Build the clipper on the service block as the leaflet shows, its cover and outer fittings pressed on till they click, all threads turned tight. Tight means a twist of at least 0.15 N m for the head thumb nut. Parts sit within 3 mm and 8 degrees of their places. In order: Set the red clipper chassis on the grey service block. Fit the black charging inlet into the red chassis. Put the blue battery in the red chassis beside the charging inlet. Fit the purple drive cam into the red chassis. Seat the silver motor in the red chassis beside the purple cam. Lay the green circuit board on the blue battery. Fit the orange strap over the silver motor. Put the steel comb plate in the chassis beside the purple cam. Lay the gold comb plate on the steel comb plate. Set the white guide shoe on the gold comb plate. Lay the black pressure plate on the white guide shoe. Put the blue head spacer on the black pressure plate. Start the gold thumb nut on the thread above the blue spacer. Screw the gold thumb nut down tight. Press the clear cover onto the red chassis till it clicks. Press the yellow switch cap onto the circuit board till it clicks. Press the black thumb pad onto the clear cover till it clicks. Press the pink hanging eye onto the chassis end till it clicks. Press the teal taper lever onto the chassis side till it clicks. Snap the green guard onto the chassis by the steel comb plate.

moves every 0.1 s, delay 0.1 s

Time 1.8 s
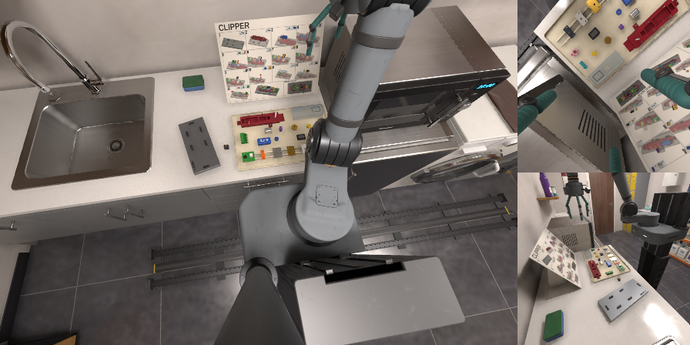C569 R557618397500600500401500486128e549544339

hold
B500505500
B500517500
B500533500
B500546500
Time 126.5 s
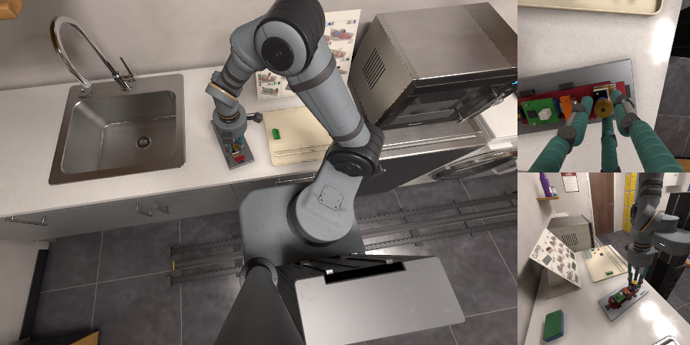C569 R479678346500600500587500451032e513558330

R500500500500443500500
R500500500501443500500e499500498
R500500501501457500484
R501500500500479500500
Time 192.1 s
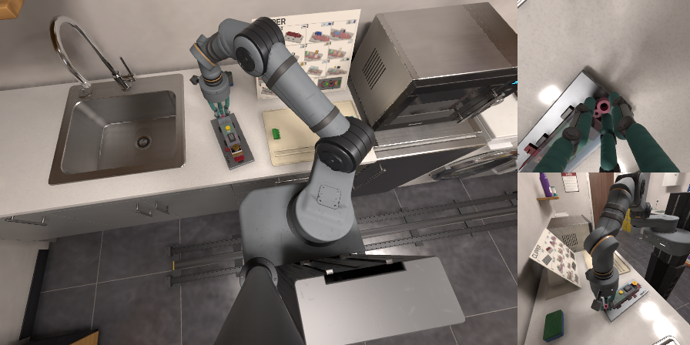C569 R463685388500600500471500596025e501582355

hold
hold
hold
hold
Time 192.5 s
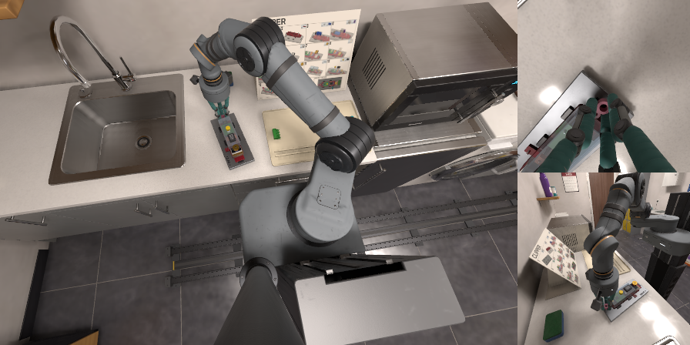C569 R463685388500600500472500596018e502582355

hold
hold
hold
hold
R500500500500494500500
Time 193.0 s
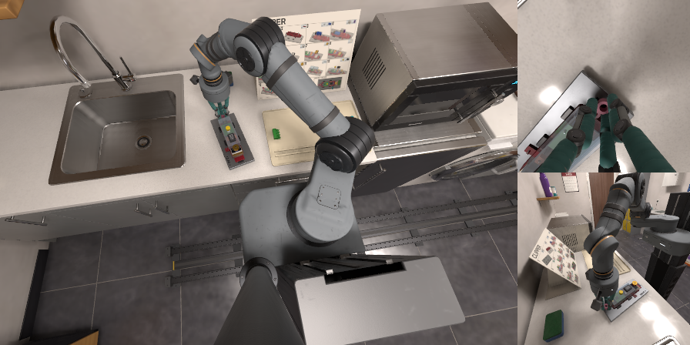C569 R463685388500600500472500596018e502582355

R499500500500490500500
R499500500500493500500
R500500500500498500510
R500500500500500500507
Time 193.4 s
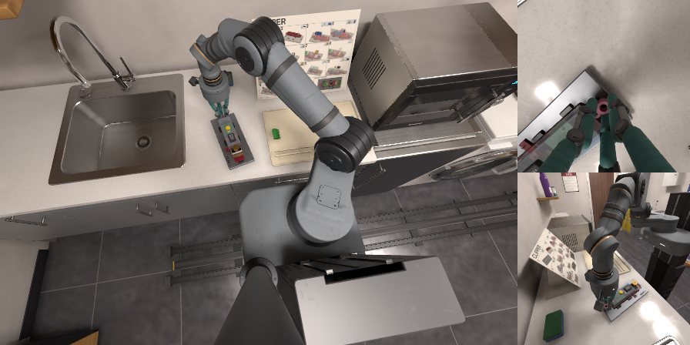C569 R462685388500600500463500593018e501582355

hold
hold
hold
R500496500e502502499
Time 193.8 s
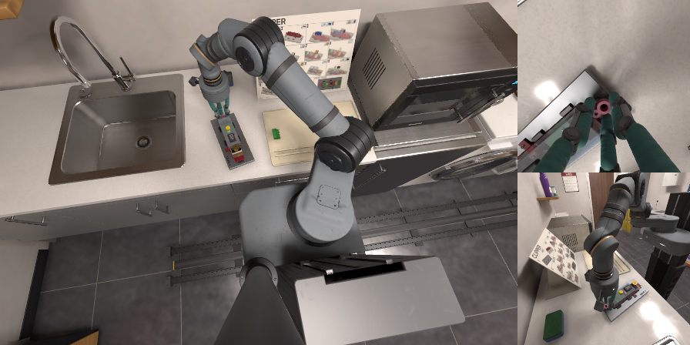C569 R462685388500600500463500593025e501582355

R500493500
R500492500
R500493500
R500496500
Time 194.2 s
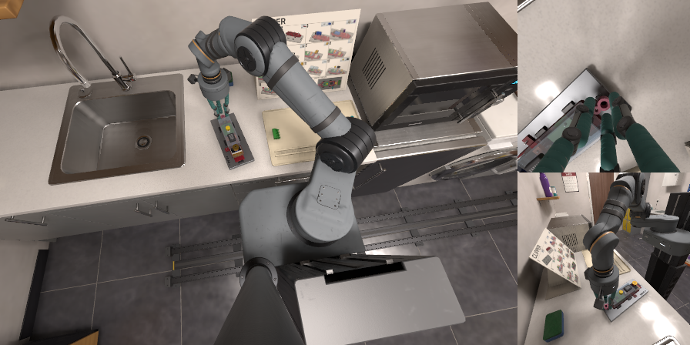C569 R462682388500600500463500593025e502581354

hold
hold
R501501496
R503501493500500500475
hold
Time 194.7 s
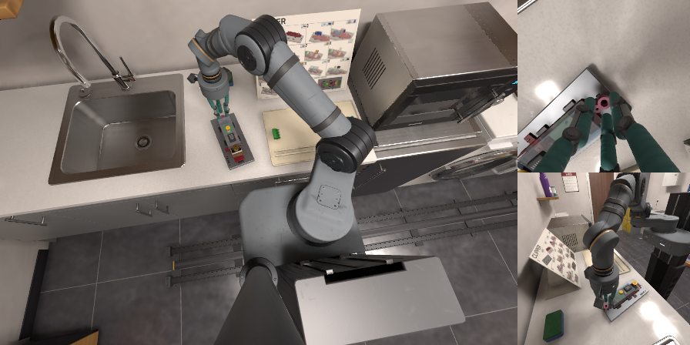C569 R463682387500600500463500593025e503581353

hold
hold
R500500500
hold
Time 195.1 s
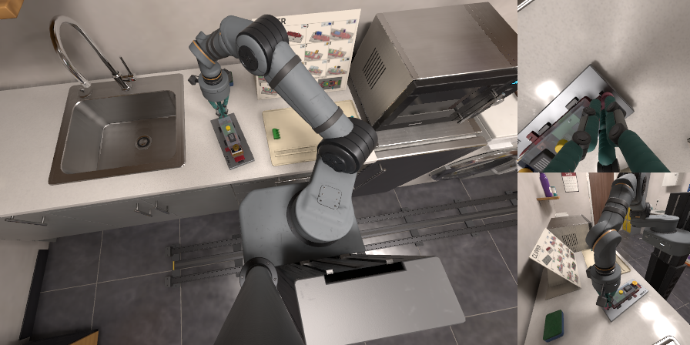C569 R463682386500600500463500593004e503580353

hold
R500502500
R500505500
R500506500
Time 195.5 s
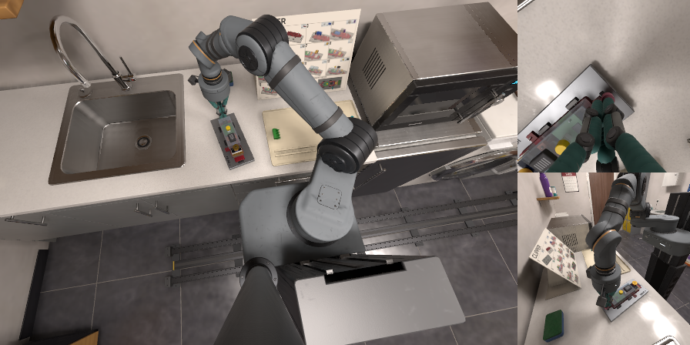C569 R463682386500600500463500593002e503580353

R500505500
R500505500
R500508500
R500510500
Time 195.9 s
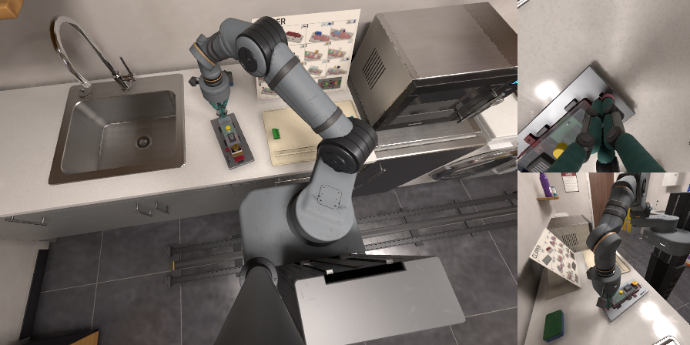C569 R463684387500600500463500593002e502581354

R500512500
R500514500
R500514500
hold
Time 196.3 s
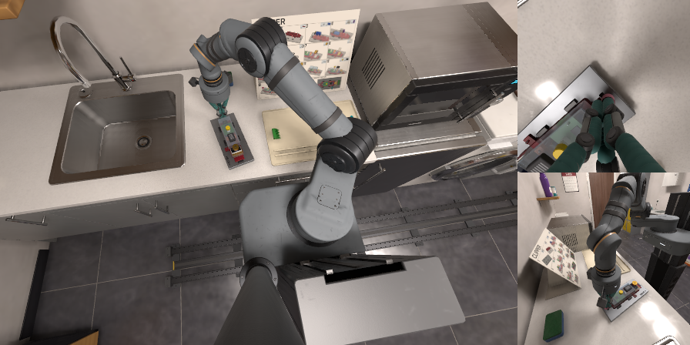C568 R463684387499600500463500593002e502582354

hold
R500506500
R500495500
R501474500500501500500
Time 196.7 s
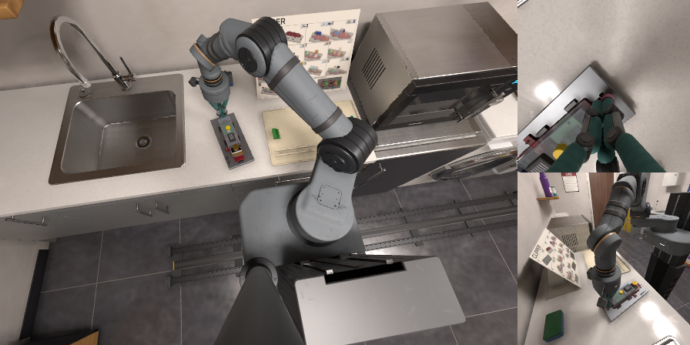C569 R463684386500600500463500593002e502581353

R507455500500503500520
R528460499500507500500
R548478500500510499500
R560491501499513499500
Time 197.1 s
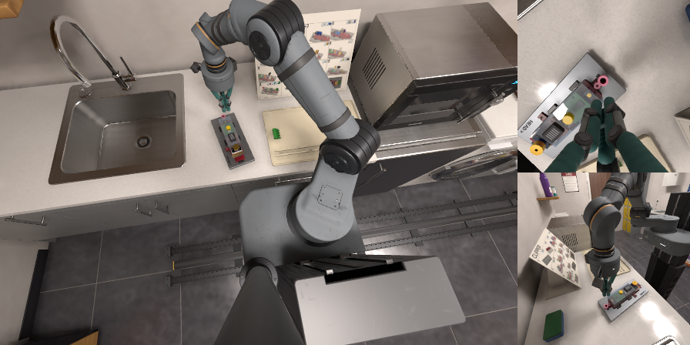C569 R472669386499600501470499595009e509571350

R563498500499514500500
R561501500499515500500
R561502499499516499500
R561503500499516499500e540494492
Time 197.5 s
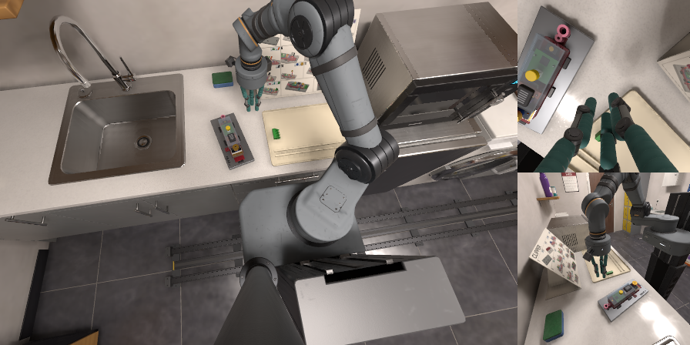C569 R498668386499600500492500600022e528564347

R561503500500516500500
R561502500500517500500
R561502500499518499500
R561503501499518499500
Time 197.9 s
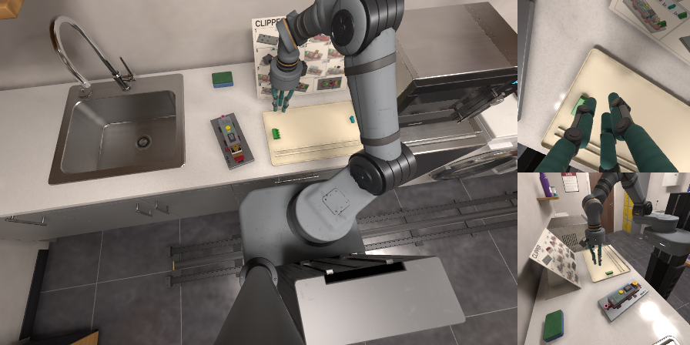C569 R525669386499600500518500598022e545561343

R561503500500517499500
R561503499500517499500
R561502500500517500500
R561502500500517500500
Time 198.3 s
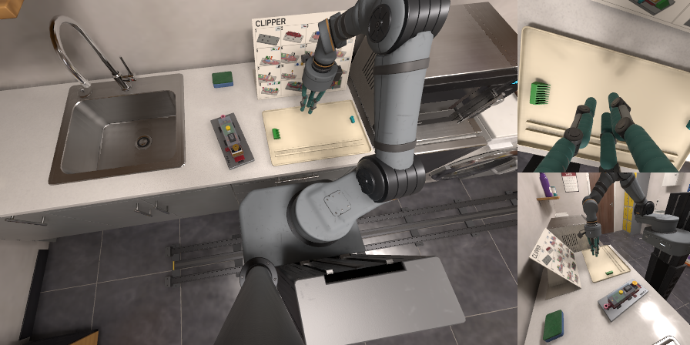C569 R553670386500600500543500590022e561559341

R561503501500516499500e533504495
R561503501500515499500e533507496
R561503500500515499500e533509497
R559507500500514500500e533511500
